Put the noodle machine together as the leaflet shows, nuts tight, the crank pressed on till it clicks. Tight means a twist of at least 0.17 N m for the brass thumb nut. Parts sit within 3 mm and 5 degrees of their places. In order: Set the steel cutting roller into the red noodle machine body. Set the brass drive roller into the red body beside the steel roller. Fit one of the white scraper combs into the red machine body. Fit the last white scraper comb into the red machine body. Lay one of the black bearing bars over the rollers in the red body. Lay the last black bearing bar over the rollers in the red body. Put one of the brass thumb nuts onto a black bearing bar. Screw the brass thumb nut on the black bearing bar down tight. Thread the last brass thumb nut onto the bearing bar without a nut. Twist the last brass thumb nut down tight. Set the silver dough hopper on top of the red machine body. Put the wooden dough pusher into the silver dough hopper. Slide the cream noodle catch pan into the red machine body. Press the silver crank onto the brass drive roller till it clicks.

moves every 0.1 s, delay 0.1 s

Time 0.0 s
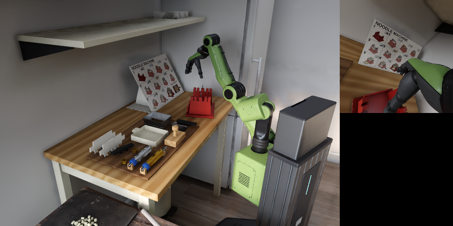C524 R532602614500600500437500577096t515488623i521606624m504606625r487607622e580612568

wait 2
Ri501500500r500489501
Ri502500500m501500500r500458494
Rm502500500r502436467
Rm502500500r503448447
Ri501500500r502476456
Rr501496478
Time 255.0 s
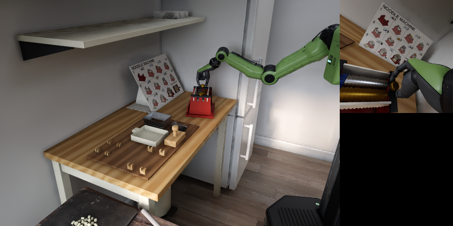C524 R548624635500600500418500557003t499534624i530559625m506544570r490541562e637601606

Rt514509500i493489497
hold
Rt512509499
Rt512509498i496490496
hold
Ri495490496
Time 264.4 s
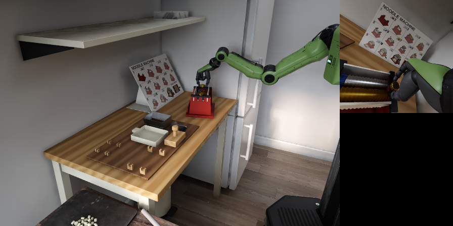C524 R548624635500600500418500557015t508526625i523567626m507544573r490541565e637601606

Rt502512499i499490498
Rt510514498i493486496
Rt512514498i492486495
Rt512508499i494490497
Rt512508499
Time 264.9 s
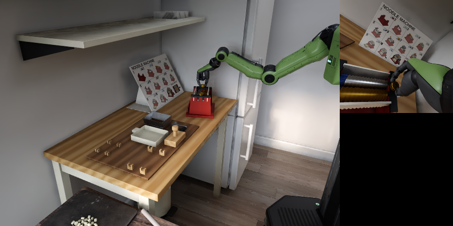C524 R548624635500600500418500557000t502536624i528557625m507544573r490541565e637601606

Rt513509498i494490496
Rt514510497i494490495
Ri493490495
Rt515512496i494489495
Ri495488495
Rt516513496
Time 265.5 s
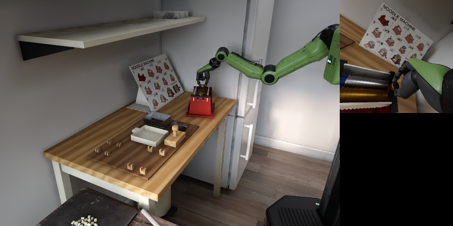C524 R548624635500600500418500557005t504533624i521561625m507544573r490541565e636601606

Ri499487496
Rt510495501i498504501
Rt509492501i497507500
Rt507493501i499506500
Rt496497500i505503500
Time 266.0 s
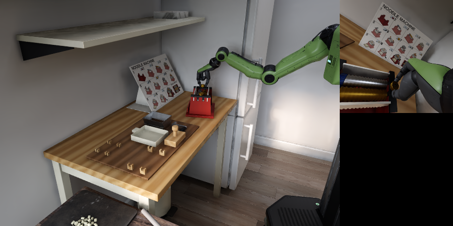C524 R548624635500600500418500557010t510529624i516564626m507544573r490541565e637601606

Rt488502500i512498500
Rt484507500i515494500
Rt488509500i511492500
Rt498511500i503491499
Rt508513499i495487497
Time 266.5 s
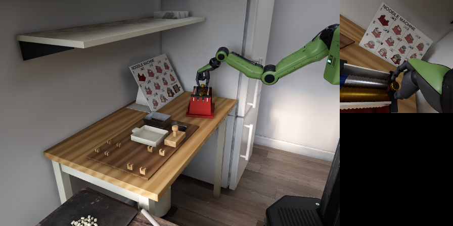C524 R548624635500600500418500557009t499529625i530563626m507544573r490541565e637601606

Rt512515498i492485495
Rt513509499i494490497
Rt512508499
Ri495490496
Rt512509498i495490496
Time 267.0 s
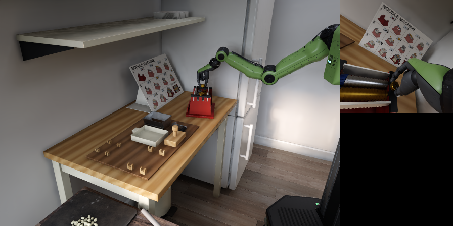C524 R548624635500600500418500557001t503535625i528558626m507544573r490541565e637601606

Ri494490495
Rt513510497
Ri495490495
Ri495490496
Rt513511497
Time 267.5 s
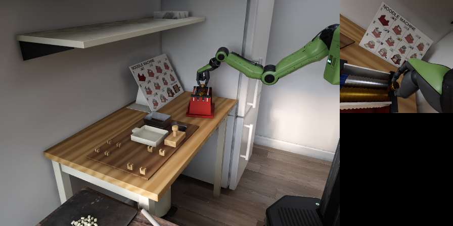C524 R548624635500600500418500557003t504533624i524559625m507544573r490541565e637601606

Rt504497500i499503500
Rt502495500i502506500
Rt502495501i503506500
Rt499498500i504503500
Rt495501500i505499500
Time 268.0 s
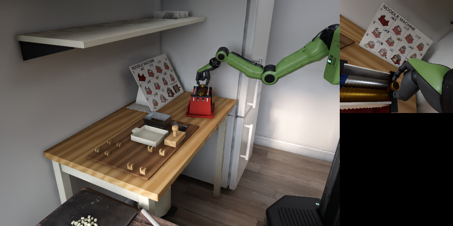C524 R548624635500600500418500557012t506528624i524565625m507544573r490541565e636601606

Rt493504500i506496500
Rt493505500i505495500
Rt499507500i502494499
Rt506510500i496490498
Rt511514499i492486496
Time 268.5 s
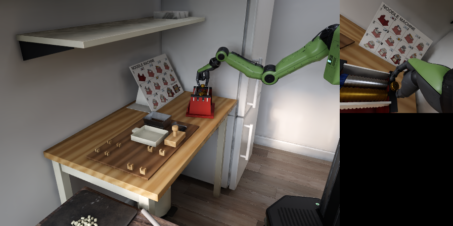C524 R548624635500600500418500557004t499533624i531559625m507544573r490541565e637601606

Rt514509500i493489497
hold
Rt512508499i495490497
hold
Ri495490496
hold
Rt512510498
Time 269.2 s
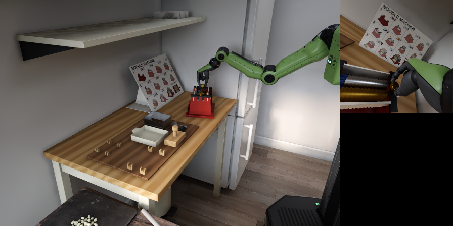C524 R548624635500600500418499557002t503534625i526558626m507544573r490541565e637601606

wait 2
Rt501499500i500502500
Rt499497500i501504500
Rt498496500i503505500
Rt498497500
Rt497499500i503501500
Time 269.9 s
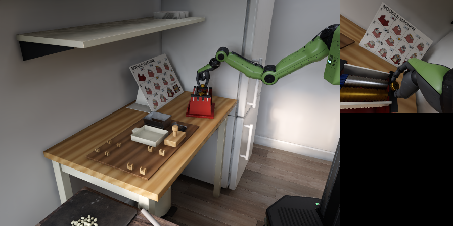C524 R548624635500600500418500557008t502531624i528562625m507544573r490541565e637601606

Rt497501500i503499500
Rt497503500i503497500
Rt499504500i501496500
Rt504507500i497493499
Rt510512499i493488497
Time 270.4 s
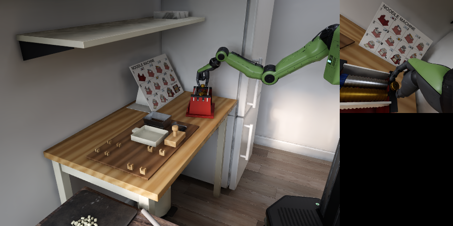C524 R548624635500600500418500557004t498533624i531560625m507544573r490541565e637601606

Rt512514498i492486495
Rt513508499i494490496
hold
Ri495490496
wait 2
Ri496490496
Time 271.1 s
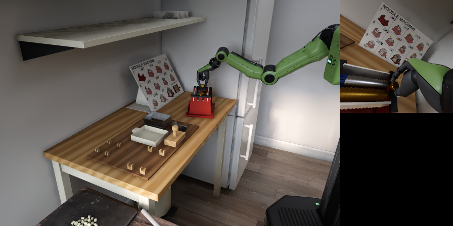C524 R548624635500600500418500557002t503534625i527558625m507544573r490541565e637601606

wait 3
Rt507511498
Rt501504500i500497499
Rt496498500i504503500
Rt497496500i503505500
Rt502493500i499507500
Rt509492500i492508500
Rt513493500i487507500
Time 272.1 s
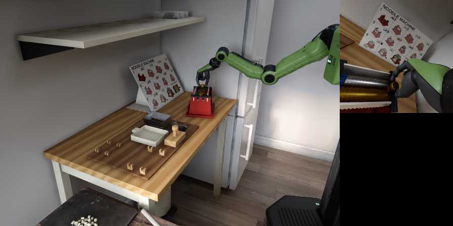C524 R548624635500600500418500557009t501530625i529563625m507544573r490541565e637601606

Rt499500500i501500500
Rt500501500i499500500
Rt506499500i495501500m500499501r500499501
hold
Rt507500499i495499500
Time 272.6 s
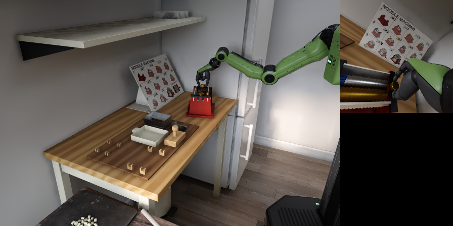C524 R548624635500600500418500557015t511526625i519568625m507544574r490540566e637601606

Rt502501500i498498500
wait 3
Rt500499500i499501500
Rt500497500i499504500
hold
Ri500502500
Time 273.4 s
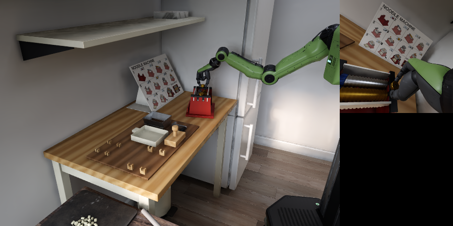C524 R548624635500600500418500557015t515526625i515568625m507543574r490540566e637601606

hold
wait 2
R500494500
R500485500
R502478504501501501500
R505477510502502502500
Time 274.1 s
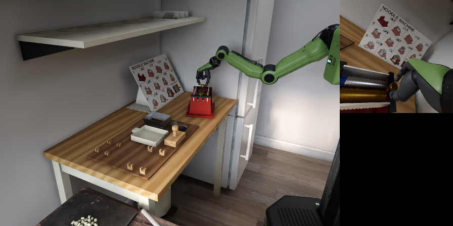C524 R548622635500600500418500557018t515524625i515570625m507543574r490540566e636600607

R511484523505504504500
R519494537508507508500
R527501545511507510500
R532503547513506512500
R535501543515503513500
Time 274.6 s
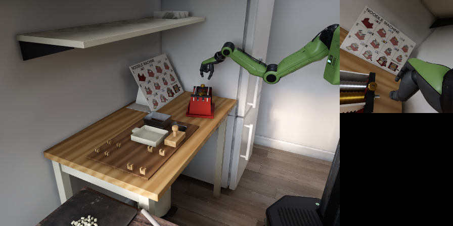C524 R555615650489599512424484563018t515524625i515570625m507543574r490540566e645603615

R536498536516500513500
R534494524516495513500
R530492511515491512500
R525492497512487510500
R520493487509486508500
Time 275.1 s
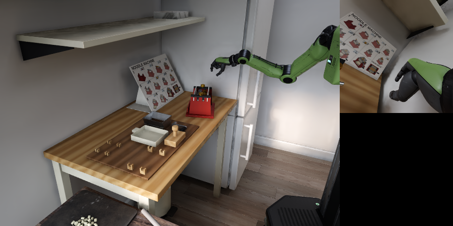C524 R572613667465586537430450551018t515524625i515570625m507543574r490540566e677607633

R514496483506487505500
R509499484504490502500
R505501489502494501500
R502501495
hold
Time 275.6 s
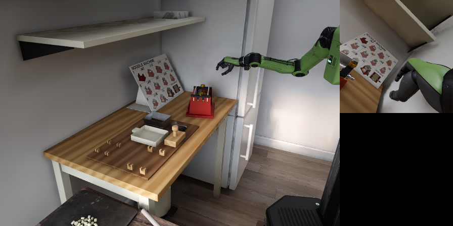C524 R578610661450579537427439531018t515524625i515570625m507543574r490540566e693600641

hold
R500501500500500500500
hold
B501500502
B503500511
B508500526
R498500499 B513500542
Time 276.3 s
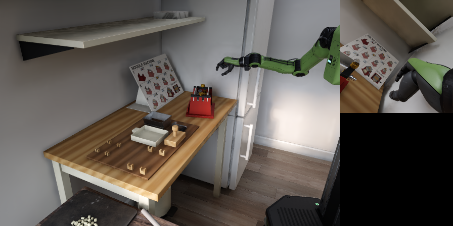C524 R577611659450579536426439530018t515524625i515570625m507543574r490540566e692600641

B518501556
R497501498 B520501566
B522501570
R500499498 B522501570
B521501568
